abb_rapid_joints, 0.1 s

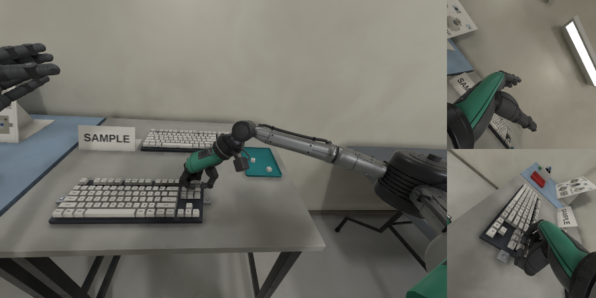R joints 82 58 -76 103 101 -55 -33, 518 -137 851, 1 5 -100, 34 94 5, 4, tips 18 33 107, 19 59 108, 6 44 66, -10 42 58, -22 41 53. L joints 39 17 -3 122 47 -47 85, 577 100 1176, 32 -93 17, -94 -34 -6, 96, tips 15 12 123, 21 -106 124, 4 -106 125, -13 -107 122, -28 -104 102. Torso joints 184. Camera 174 -37 1246, 73 -37 -57, -39 -92 8
T_ROB_R: MoveAbsJ [82.3,58.5,-75.6,103.3,101.0,-55.2,-33.4], vmax, fine, tool0;
T_ROB_R: g_MoveTo 3.9;
T_ROB_R: Set_thumb [17.9,32.7,106.7];
T_ROB_R: Set_index [18.7,58.8,108.2];
T_ROB_R: Set_middle [6.2,44.3,65.6];
T_ROB_R: Set_ring [-10.1,41.8,58.5];
T_ROB_R: Set_little [-21.8,41.1,52.8];
T_ROB_L: MoveAbsJ [39.3,17.1,-3.4,122.4,46.7,-47.1,84.5], vmax, fine, tool0;
T_ROB_L: g_MoveTo 96.0;
T_ROB_L: Set_thumb [15.1,12.0,123.1];
T_ROB_L: Set_index [21.1,-105.6,124.2];
T_ROB_L: Set_middle [4.0,-106.2,125.3];
T_ROB_L: Set_ring [-12.6,-106.9,121.5];
T_ROB_L: Set_little [-28.1,-104.4,102.2];
Set_torso [184.1];

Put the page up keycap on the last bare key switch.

T_ROB_R: MoveAbsJ [81.7,58.5,-75.7,103.1,101.0,-54.6,-33.9], vmax, fine, tool0;
T_ROB_R: g_MoveTo 1.1;
T_ROB_R: Set_thumb [17.9,33.7,105.7];
T_ROB_R: Set_index [19.2,55.1,105.7];
T_ROB_R: Set_middle [6.2,44.3,67.6];
T_ROB_R: Set_ring [-10.1,41.8,60.5];
T_ROB_R: Set_little [-21.6,40.1,54.3];
